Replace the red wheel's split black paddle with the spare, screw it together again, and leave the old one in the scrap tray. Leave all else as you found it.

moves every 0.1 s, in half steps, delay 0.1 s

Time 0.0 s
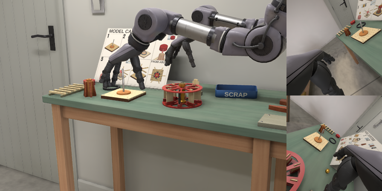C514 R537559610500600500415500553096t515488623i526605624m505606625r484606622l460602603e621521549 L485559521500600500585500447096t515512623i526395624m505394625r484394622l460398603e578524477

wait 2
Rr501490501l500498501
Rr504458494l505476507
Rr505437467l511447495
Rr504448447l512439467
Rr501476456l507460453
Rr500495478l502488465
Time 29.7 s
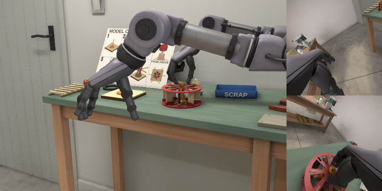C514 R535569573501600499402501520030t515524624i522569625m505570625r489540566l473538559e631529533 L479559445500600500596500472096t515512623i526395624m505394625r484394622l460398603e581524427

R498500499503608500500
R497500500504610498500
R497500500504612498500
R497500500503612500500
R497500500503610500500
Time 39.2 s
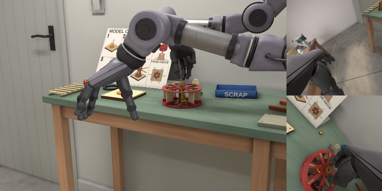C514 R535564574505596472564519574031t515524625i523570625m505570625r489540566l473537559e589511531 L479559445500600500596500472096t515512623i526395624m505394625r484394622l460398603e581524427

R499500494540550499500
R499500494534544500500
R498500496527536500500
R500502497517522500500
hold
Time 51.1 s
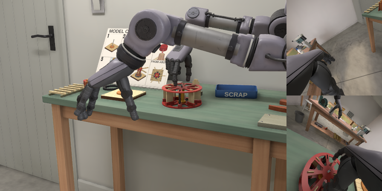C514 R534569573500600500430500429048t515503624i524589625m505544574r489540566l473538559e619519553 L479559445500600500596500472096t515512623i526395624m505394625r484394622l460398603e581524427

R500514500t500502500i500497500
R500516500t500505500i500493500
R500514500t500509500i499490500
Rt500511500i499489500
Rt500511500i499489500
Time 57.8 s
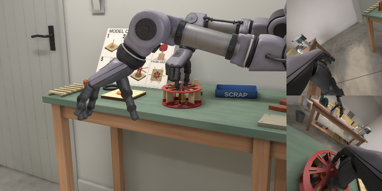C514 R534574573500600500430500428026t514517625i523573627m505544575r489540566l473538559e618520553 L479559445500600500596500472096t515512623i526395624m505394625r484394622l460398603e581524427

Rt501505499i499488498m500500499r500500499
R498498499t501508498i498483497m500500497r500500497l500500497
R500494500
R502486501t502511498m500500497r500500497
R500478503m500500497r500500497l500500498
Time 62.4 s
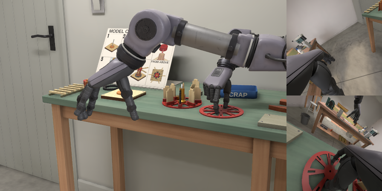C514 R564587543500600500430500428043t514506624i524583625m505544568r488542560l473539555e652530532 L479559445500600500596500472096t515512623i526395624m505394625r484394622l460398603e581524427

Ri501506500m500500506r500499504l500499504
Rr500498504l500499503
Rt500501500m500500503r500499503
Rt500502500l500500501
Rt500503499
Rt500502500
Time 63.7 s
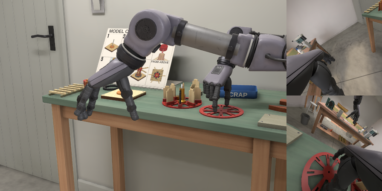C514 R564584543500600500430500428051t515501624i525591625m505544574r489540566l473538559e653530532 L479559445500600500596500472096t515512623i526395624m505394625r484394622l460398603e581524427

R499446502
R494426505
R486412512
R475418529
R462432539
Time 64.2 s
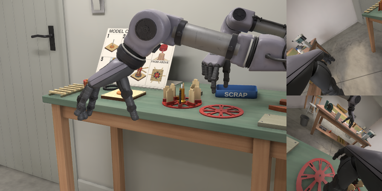C514 R561564546500600500430500428051t515501624i525591625m505544574r489540566l473538559e651528540 L479559445500600500596500472096t515512623i526395624m505394625r484394622l460398603e581524427

R465456536
R474476526
R486490512
hold
R500500500502500501500
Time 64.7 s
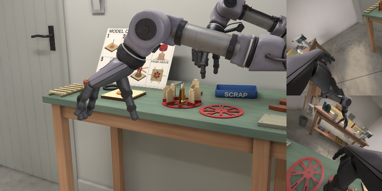C514 R555558552500600500430500428051t515501624i525591625m505544574r489540566l473538559e645526548 L479559445500600500596500472096t515512623i526395624m505394625r484394622l460398603e581524427

hold
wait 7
Rt500499500i500502500m500500503r500500501
Rt500495500i501507501m500503520r500498512l500499504
Rt500490499i501511500m500525542r500510538l501500524
Rt500488499i501511499m500549546r498538553l496522546
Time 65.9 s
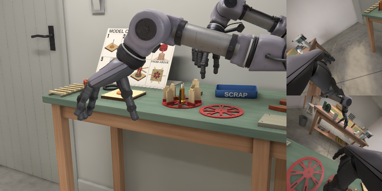C514 R555558552500600500430500428057t515499625i525597626m505544586r489538573l473537562e645526547 L479559445500600500596500472096t515512623i526395624m505394625r484394622l460398603e581524427

Rm500558530r495564542l490552543
Rt500495499i500503499m500536510r495557518l487564519
Rm500520500r498528502l491544499
Rr499511498l497516495
Rl499506497
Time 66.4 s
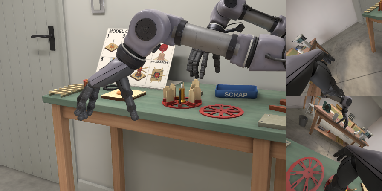C514 R555558552500600500430500428096t515488623i526604625m505603626r484602623l461599605e645526547 L479559445500600500596500472096t515512623i526395624m505394625r484394622l460398603e581524427

R497500505500508500500t500508502i500498501m500496500r500499499l500499501
R489502519500526500500t500511501i499494500m500491500r501494500l501496502
R482504529500546500500t500513501i499491500m500488500r501490500l502492504
R477506535500558500500t500512500i499490500m500488500r501490500l502493503
R475508536500562500500t500511500i499490500m500489500r501489500l502492503
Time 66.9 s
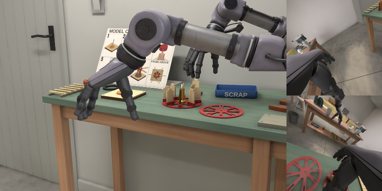C514 R553558556500600500415500447081t515500624i525595625m505596625r485597622l462595607e646526546 L479559445500600500596500472096t515512623i526395624m505394625r484394622l460398603e581524427

R472506539500566500500t500511500i499490500m500489500r501489500l502491502
R472506539502566501500t500511500i499489500m500489500r501489500l502491501
R473506538502564501500t500512500i499489500m500489500r501489500l502490500
R475508539502566501500t500510500i499489500m500489500r501489500l502491500
R474506540502564501500t500509500i499489500m500489500r501489500l502490500
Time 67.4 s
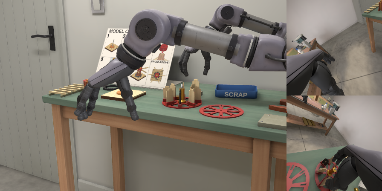C514 R545560567500600499400500506047t515517624i523579626m505579625r486580622l465580609e642529537 L479559445500600500596500472096t515512623i526395624m505394625r484394622l460398603e581524427

R472506539502564501500t500499500i500499500m500499500r501493500
R472506539501566498500t500504499i500497499m500499499r501494500l501494500
R472506539501564498500t499500500i500497500m500498500r500498500l500499500
R469508544503564500500t500504500i499495500m500495500r500498500l500498500
R469512544503566500500t500503500
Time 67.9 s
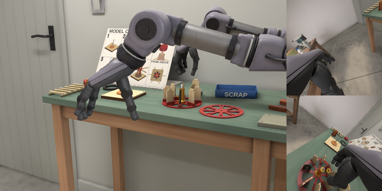C514 R538562578500600499421500562034t515522624i523571625m505571625r487570622l467571609e628529530 L479559445500600500596500472096t515512623i526395624m505394625r484394622l460398603e581524427

R475514536502566501500t501504500m500499500
R482514526500556500500t501500500i500499500
R490514515501534498500t500501500i500499500m500499500l500499500
R497512505m500499500
R500508500
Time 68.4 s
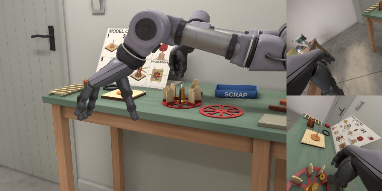C514 R533565586500600500456500590029t515525624i522568626m505569625r487569622l467570609e617527528 L479559445500600500596500472096t515512623i526395624m505394625r484394622l460398603e581524427

R500504500500502500500
hold
hold
hold
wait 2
R503514502500500510500t500498500i500502500m500502500r500502500l500502500
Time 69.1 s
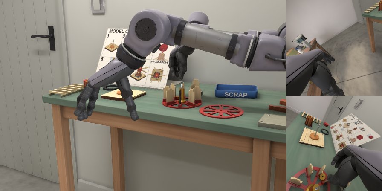C514 R533566586500600500457500590028t515525624i522568625m505568625r487569622l467569609e617527528 L479559445500600500596500472096t515512623i526395624m505394625r484394622l460398603e581524427

R508530503497500518500
R509538501498500513500i500502500
R502540501
R498540499
R500540500
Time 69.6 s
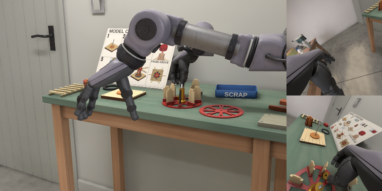C514 R533575586491600499457497590032t515524624i523570626m505570625r487571622l467571609e622528528 L479559445500600500596500472096t515512623i526395624m505394625r484394622l460398603e581524427

R502538501
R500530500
R500518500
hold
hold
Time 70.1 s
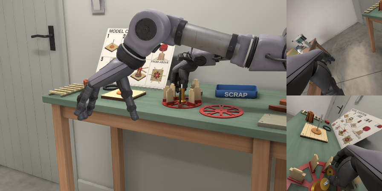C514 R533582586491600499457497590032t515524624i523570626m505570625r487571622l467571609e622528528 L479559445500600500596500472096t515512623i526395624m505394625r484394622l460398603e581524427

hold
R500502500
R500506500
R500510500
R500510500
R500510500
R500508500
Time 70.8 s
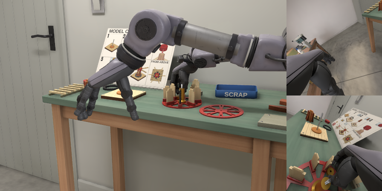C514 R533584586491600499457497590032t515524624i523570626m505570625r487571622l467571609e621528528 L479559445500600500596500472096t515512623i526395624m505394625r484394622l460398603e581524427

R500508500
R500508500
R500506500
hold
hold
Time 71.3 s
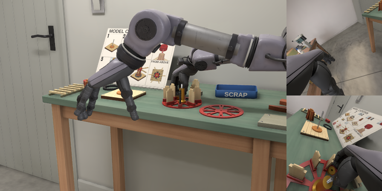C514 R533586586491600499457497590032t515524624i523570626m505570625r487571622l467571609e621528528 L479559445500600500596500472096t515512623i526395624m505394625r484394622l460398603e581524427

R498500499t500502500i500498500m500498500r500498500l500498500
R496500499t500505500i499494500m500495500r500494500l501495500
R494500501
R494500501t500504500i499494500m500495500r501494500l501495500
Rt500501500i500499500m500499500l501496500
Rt500505499i500497499m500499500r500495500l501495500
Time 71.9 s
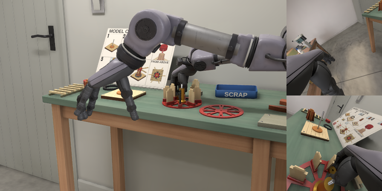C514 R532586586491600499457497590021t515528624i522564626m505565625r488564622l468565609e620528528 L479559445500600500596500472096t515512623i526395624m505394625r484394622l460398603e581524427

Rt501507498i500496498m500499499r500496500l501495500
Rt500505499i500497499
Rr500498499
Rt500504499i500496499r500498499
Rt501506499m500498500
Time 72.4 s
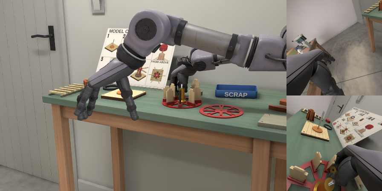C514 R532586586491600499457497590020t515529624i522564625m505565625r488560622l469560609e620528528 L479559445500600500596500472096t515512623i526395624m505394625r484394622l460398603e581524427

R500494500r500499500
R500488500i500496499
R500482500t501507498i500495499l500499500
R500474500m500498499r500499500
R500460500
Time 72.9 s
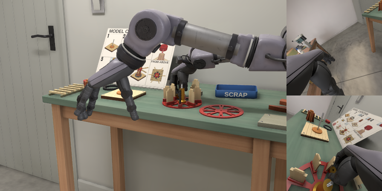C514 R532583586491600499457497590019t515530624i522563625m505564625r488559622l469559609e620528528 L479559445500600500596500472096t515512623i526395624m505394625r484394622l460398603e581524427

R500448500
R500444500
R500444500
R500444500r500499500
R503448500500496500500t501508498i500494498m500497499
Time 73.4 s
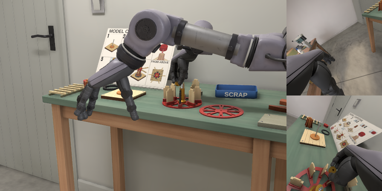C514 R532569586491600499457497590019t515530624i522563625m505564625r488558622l469559609e621528529 L479559445500600500596500472096t515512623i526395624m505394625r484394622l460398603e581524427

R518464496500476500500t501509498
R539482491500456500500r500499500
R563496483498446499500
R578498479500440500500
R581500479500438500500
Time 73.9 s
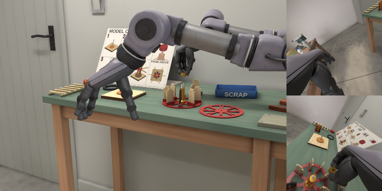C514 R542562583492600496430497572018t515530624i522563625m505564625r488557622l469559609e640529536 L479559445500600500596500472096t515512623i526395624m505394625r484394622l460398603e581524427

R578500477498436499500
R575500477498434499500
R574500479499434502500
R570504481497434500500
R562512482497438500500
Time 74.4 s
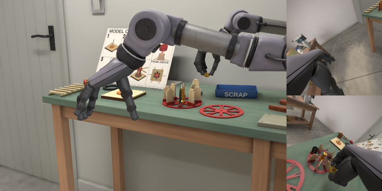C514 R563562577495600494402497519018t515530624i522563625m505564625r488557622l469559609e670516558 L479559445500600500596500472096t515512623i526395624m505394625r484394622l460398603e581524427

R555528485497450500500
R542544488497466500500
R525564493498482499500
R510578500
R503572500t502508498i500495499
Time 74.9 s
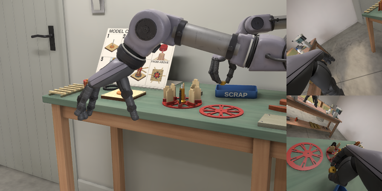C514 R574574574498600491401497485018t515530624i522563625m505564625r488557622l469559609e675512561 L479559445500600500596500472096t515512623i526395624m505394625r484394622l460398603e581524427

R500560500
R500538500
R500522500t501507499
R500510500t500502500i500498500m500499500
R500502500t499500500i500501500m500501500
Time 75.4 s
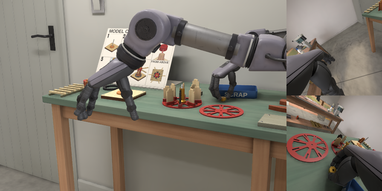C514 R574586574498600491401497485019t515530624i522563625m505564625r488557622l469559609e672517555 L479559445500600500596500472096t515512623i526395624m505394625r484394622l460398603e581524427

Rt500499500r500501500l500501500
Ri500501500m500501500r500502500l500502500
Rt500499500i500501500m500501500
Rt500497500i500503500m500503500r500504500l499504500
Rt500493500i501507500m500507500r499509500l498507500
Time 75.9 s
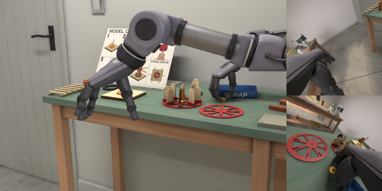C514 R574586574498600491401497485022t515528624i522565626m505566625r488559622l469561609e672517555 L479559445500600500596500472096t515512623i526395624m505394625r484394622l460398603e581524427

Rt500492500i501509500m500508500r499513500l498509500
Rr499513500l498510500
Rl498509500
hold
Rt500499500
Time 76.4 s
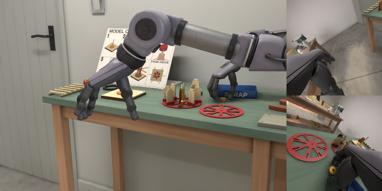C514 R574586574498600491401497485039t515520624i523574626m505574625r487574622l466574609e672517555 L479559445500600500596500472096t515512623i526395624m505394625r484394622l460398603e581524427

hold
hold
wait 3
R500488500
R500472500t500499500i500501500m500501500r500501500l500501500
R502454501t500495500i500504500m500505500r500505500l499504500
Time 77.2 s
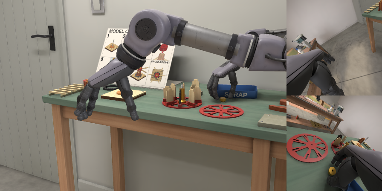C514 R574583574498600491401497485040t515519624i523575626m505574625r487575622l466576609e673516557 L479559445500600500596500472096t515512623i526395624m505394625r484394622l460398603e581524427

R500438500t500492500i501508500m500508500r499508500l499507500
R497424500t500489500i501510500m500511500r499510500l499507500
R490418500500496500500t500488500i501511500m500511500r499511500l498509500
R463440501502476501500t500488500i501511500m500511500r499511500l498508499
R434470500504454501500t500488500i501511500m500511500r499511500l498508498
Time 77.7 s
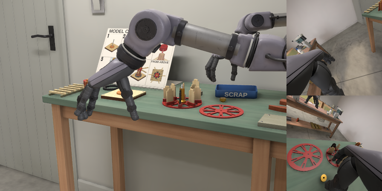C514 R571565574499600493403497478069t515505625i524589626m505589625r485589622l463588609e674508568 L480559446500600500596500472096t515512623i526395624m505394625r484394622l460398603e581524427

R414486498504440501500t500489500i501510500m500510500r499510500l498509496
R408494499503434502500m500507500l498507497
R405498499505434503500l499507497
R406500497506434502500
R409504497506436502500
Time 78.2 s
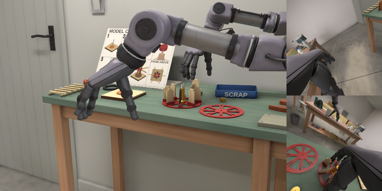C514 R547564574500600497432498427090t514494625i525599626m505599625r485599622l462594607e634519561 L479559445500600500596500472096t515512623i526395624m505394625r484394622l460398603e581524427

R421508498506444502500
R452512498504464501500
R481514499503486500500
R499512502
R499506502502500501500
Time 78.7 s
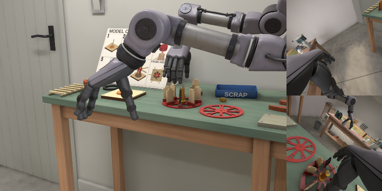C514 R535566573500600499455499410090t514494625i525599626m505599625r485599622l462595607e612515556 L479559445500600500596500472096t515512623i526395624m505394625r484394622l460398603e581524427

hold
R500500500
hold
Ri500501500m500501500r500499500
Rt501498499i500504499m500502500r502482498l501494502
Rt501496499i501505499m500505500r504452482l507466501
Rt500494499i501505499m500506500r504445458l511445481
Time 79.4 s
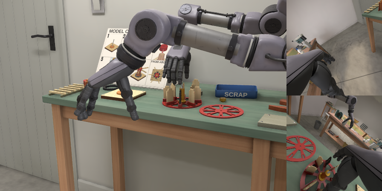C514 R535567573500600500455500410093t515493624i525601625m505600625r486588621l463591608e612516556 L479559445500600500596500472096t515512623i526395624m505394625r484394622l460398603e581524427

Rm500505500r502463451l509451454
Rr501486466l504476455
Rt500499500
Rr500499493l500500492
Rr500501495l500501496
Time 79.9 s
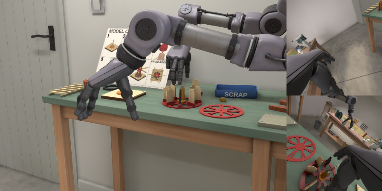C514 R535567573500600500455500410096t515488623i526605625m505606625r489539571l473537563e612516556 L479559445500600500596500472096t515512623i526395624m505394625r484394622l460398603e581524427

hold
Rt500503501i500495501m500497500
R500502500t500506502i499492501m500494500
Rt500509502i499490501m500491500
R501504498t500511501i499490500m500489500
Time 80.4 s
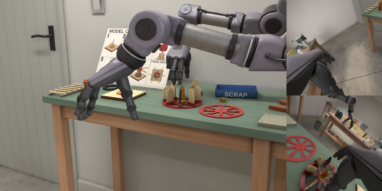C514 R535567573500600500455500410094t515491624i525598626m505602625r489540566l473537560e612516556 L479559445500600500596500472096t515512623i526395624m505394625r484394622l460398603e581524427

Rt500511500i499490500m500489500
R501504498t500509499i499490500m500489500
R500508500t500508500i499490500m500489500
R500514500t500509500i499490500m500489500
R500518500t500510500i499490500m500489500
